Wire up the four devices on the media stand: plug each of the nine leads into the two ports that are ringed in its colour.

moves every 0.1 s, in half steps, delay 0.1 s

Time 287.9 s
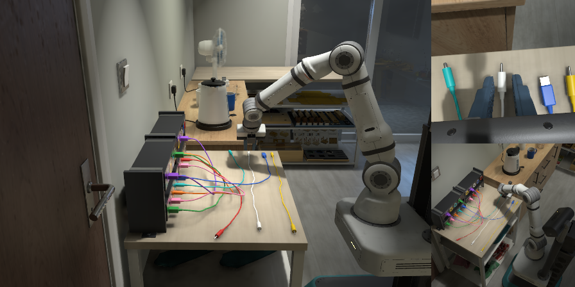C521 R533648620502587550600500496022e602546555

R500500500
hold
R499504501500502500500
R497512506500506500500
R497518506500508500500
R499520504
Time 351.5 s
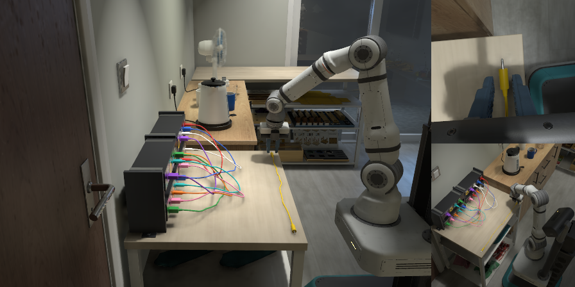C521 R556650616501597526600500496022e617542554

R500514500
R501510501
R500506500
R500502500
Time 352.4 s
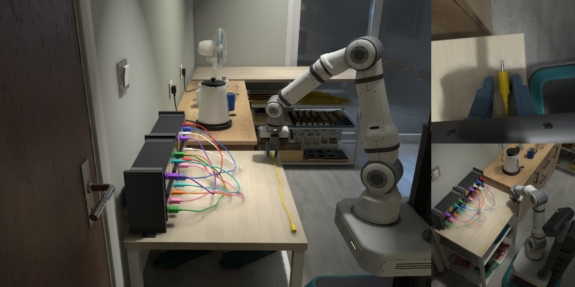C521 R556654616501597526600500496020e615542555

hold
hold
R500496500
R500484500500494500500
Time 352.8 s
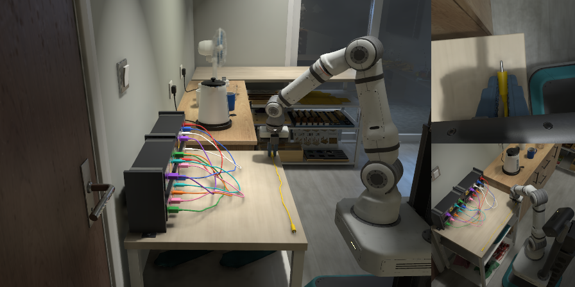C521 R556654616501597526600500496011e615542555

R497468497500486500500
R488444489500476500500
R476424481500470500500
R469412475499466499500
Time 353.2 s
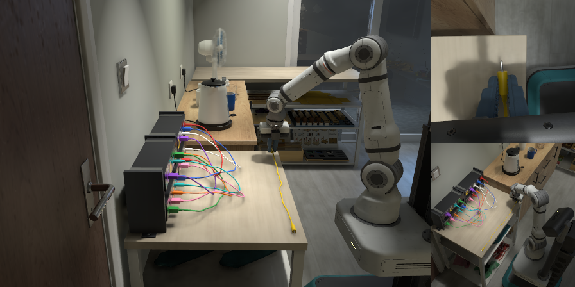C521 R555647616498597526600500506011e619541552

R463410469499464499500
R455416460500464500500
R450424454500464500500
R442436448500464500500
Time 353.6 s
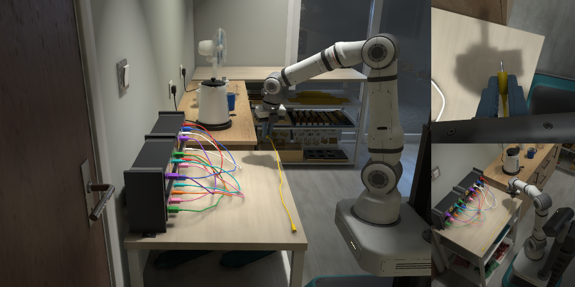C521 R547628609492597525595500532011e625540546

R435448441500464500500
R429460436499464501500
R424468434499464501500
R420476436500464500500
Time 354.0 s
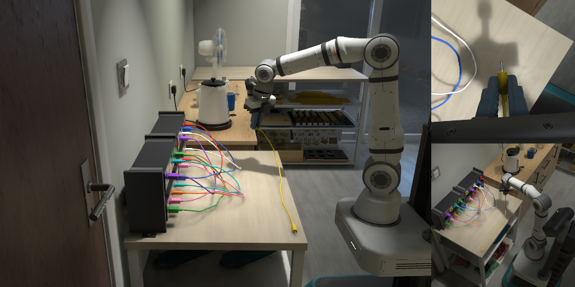C521 R533616596486597522583499556011e624540545

R416482435500464500500
R412490439499464501500
R412494442499464501500
R409498445499466501500
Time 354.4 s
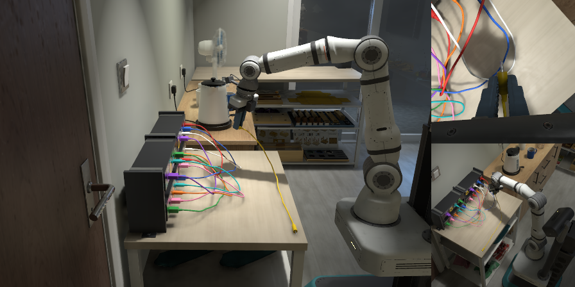C521 R515612583481597517565499576011e614541545

R408502447500466500500
R407506448500464500500
R408508449499464501500
R414510452499464501500
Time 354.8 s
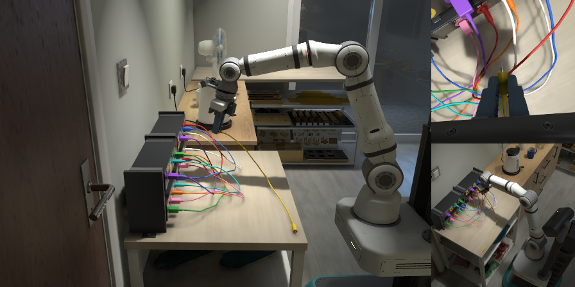C521 R495612571477597512543499590011e599546546

R423514457499464501500
R438520471499468501500
R457522482499470501500
R471520490500476500500
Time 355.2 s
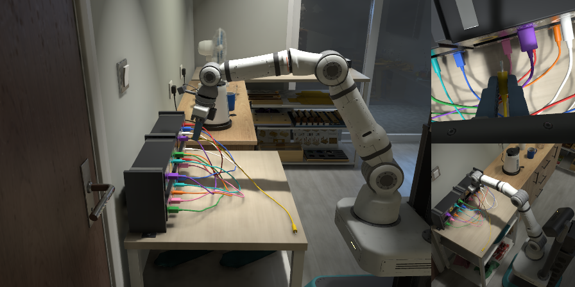C521 R478616563475597505518500598011e585553546

R481516494500484500500
R490508499500492500500
hold
R500498500
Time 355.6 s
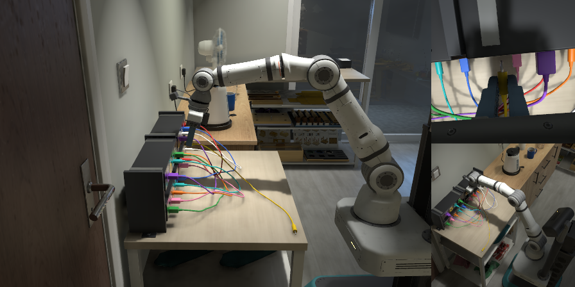C521 R474619561475597501505500600011e581556546

hold
hold
R497500500500498500500
R494500500500496500500
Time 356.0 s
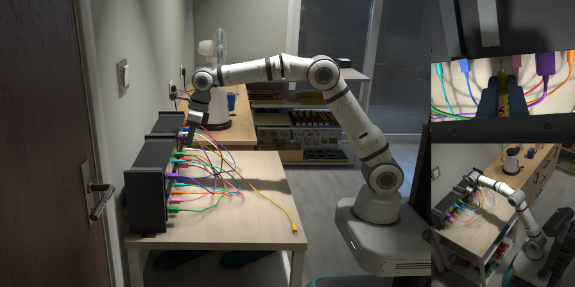C521 R474619561475597501505500600011e581556546

R492500500
R489498501
R489500501
R490500499
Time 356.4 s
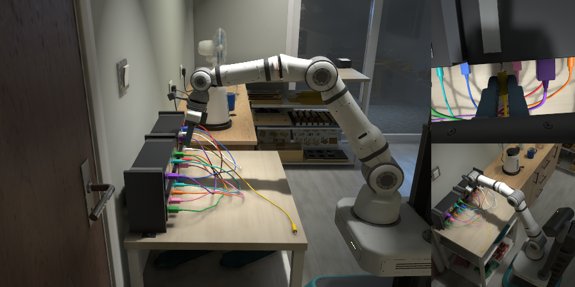C521 R472619561474597501503500600011e579557547

R490502499
R487502499
R487502499
R487502499
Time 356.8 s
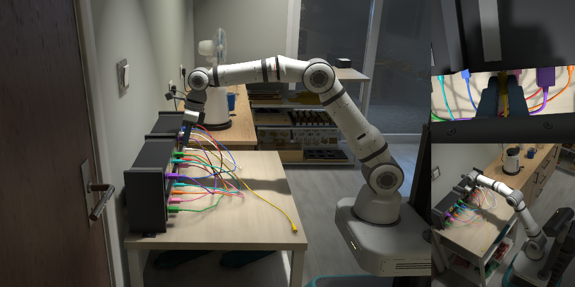C521 R470619561475597501503500600011e577559547

R484502499
R482502500
R484502499
R484502499
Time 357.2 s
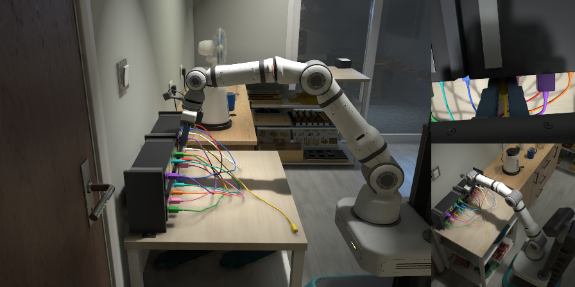C521 R469619561476597501503500600011e575560547

hold
hold
R487502499
R493502499
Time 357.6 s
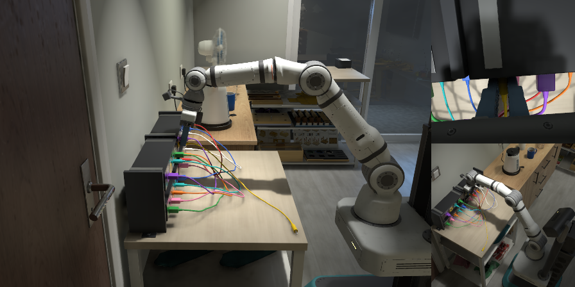C521 R469619561476597501503500600011e574561547

R496502499
R499502499
R500502500
hold
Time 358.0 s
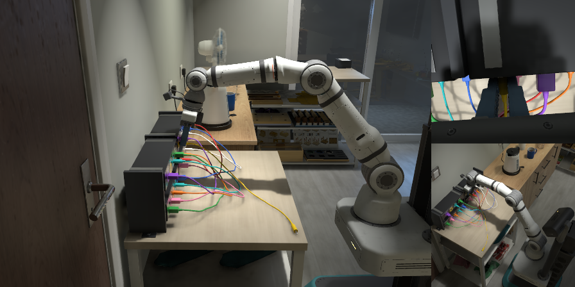C521 R469619561475597501503500600011e576560547

hold
R500500500500500500511
hold
hold
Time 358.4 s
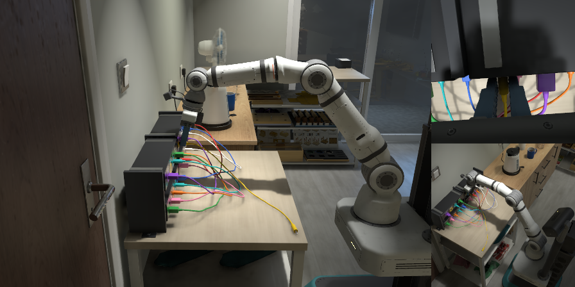C521 R469619561474597501503500600018e576559547

R501500499
R504494498500498500500
R510480498500494500500
R525472490500486500500
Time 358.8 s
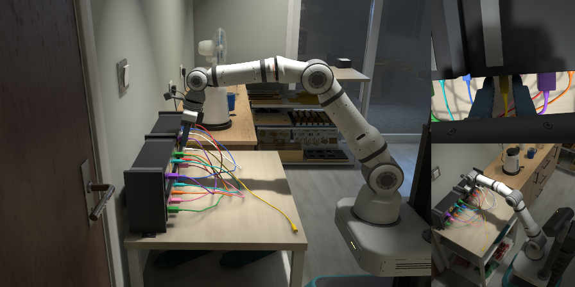C521 R469618561474597501502500600022e576559547

R544472472500476500500
R560484452500470500500
R569500436500466500500
R573512425500464500500
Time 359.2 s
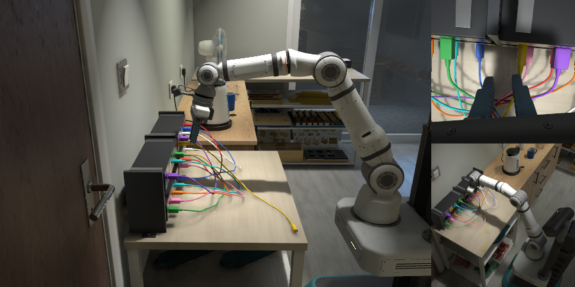C521 R479614554474597496484500599022e585553545

R575516425500464500500
R575516425499464499500
R575516425500464497500
R574516424500464497500
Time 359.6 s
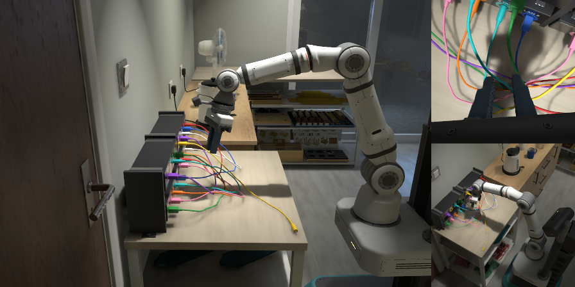C521 R495618537476597489458500591022e599546540

R575516425499462499500
R574520427500462500500
R576524428500464500500
R576526428499464499500
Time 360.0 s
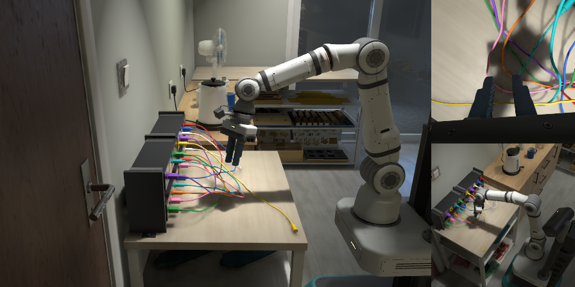C521 R511622521480597484435499576022e611542537

R576528431499464499500
R573532431499464499500
R574536432499464499500
R573540434500464500500
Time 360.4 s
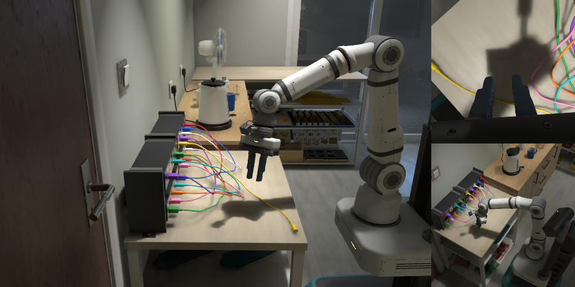C521 R527628505485597479417500556022e620540535

R573542437500464500500
R572546438499462499500
R569546438499462499500
R559544443499466499500
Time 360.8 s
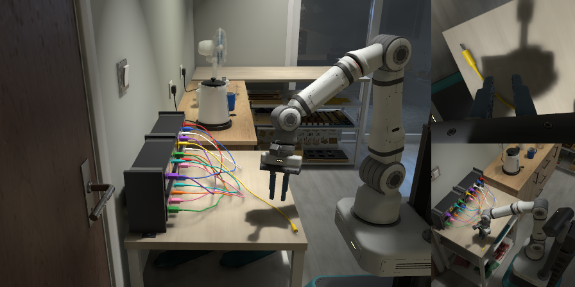C521 R542638491492597476405500531022e625539535

R543542455500468500500
R524538468500472500500
R512530478499478499500
R504520487499486499500
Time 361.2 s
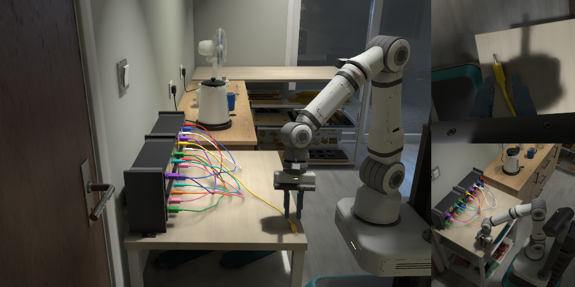C521 R550647482497597475400499509022e623540532

hold
hold
hold
hold
R503506497500488500500
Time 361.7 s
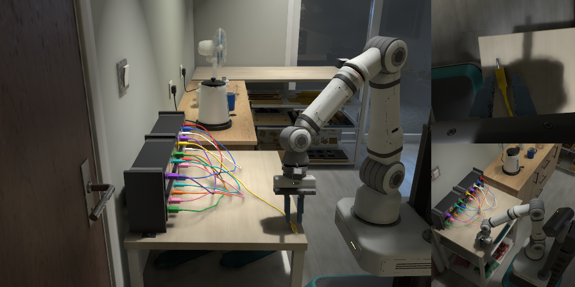C521 R550649481499597474400500504022e620540531

R506514497501478499500
R503520497501482499500
R501518499500492500500
R503514500
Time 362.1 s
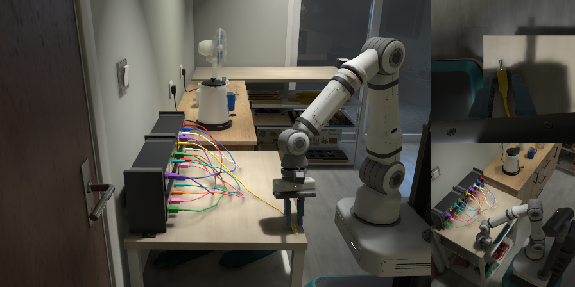C521 R551651480502597475400500494022e618541529

R500510500500498500500
R500506500
hold
hold
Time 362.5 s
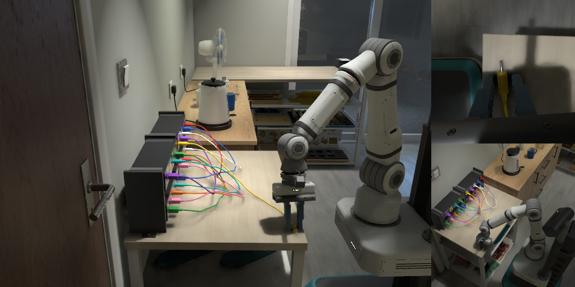C521 R551654480502597475400500492022e616541528

R500498500500500500478
hold
hold
hold
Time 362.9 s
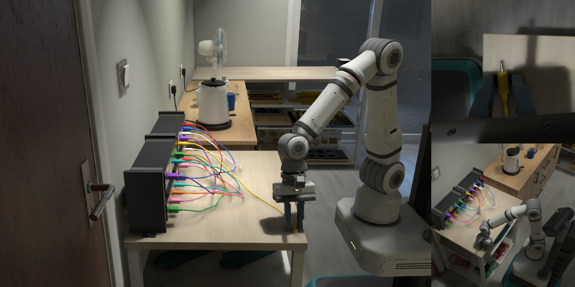C521 R551654480502597475400500492019e617541529

hold
hold
R500498500500502500500
R497484500500508500500
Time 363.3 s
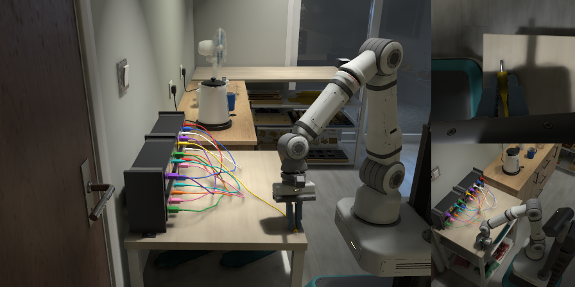C521 R551653480502597475400500492011e617541529

R494468500500516500500
R485446505500526500500
R474432508500534500500
R461426513500538500500
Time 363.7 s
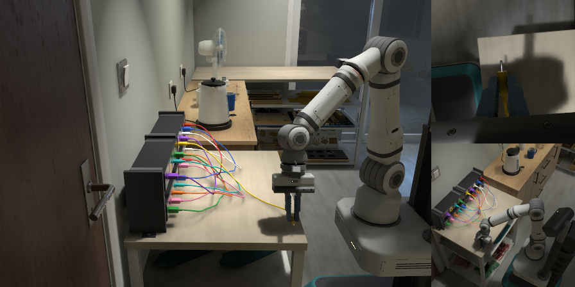C521 R549645481499597474400500507011e620540531

R453430517501538501500
R444440517501538501500
R437448519500540500500
R428460524500540500500
